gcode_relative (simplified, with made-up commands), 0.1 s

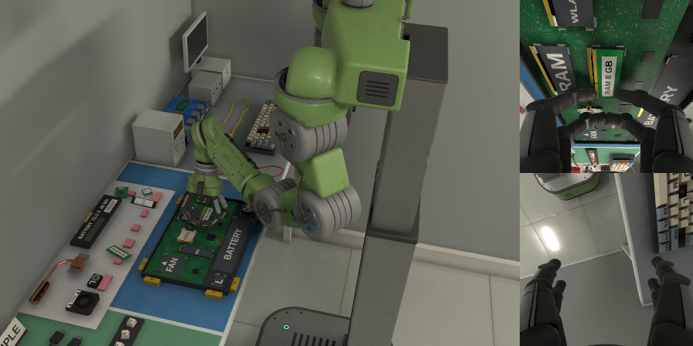R 139 -614 110, 0 0 -100, 96 -27 0, 126, tips 18 -74 147, 18 74 147, -18 74 147, -18 -74 147. L 368 33 27, 0 32 -95, -100 0 0, 23, tips 18 19 131, 18 -20 131, -18 -6 130, -18 6 130. Base. Camera -48 1121 1109, 18 -77 -62, -97 -25 2

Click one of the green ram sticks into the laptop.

T2 G91 G1 X0.0 Y0.0 Z0.0 A0.0 B0.0 C0.0 S8.7
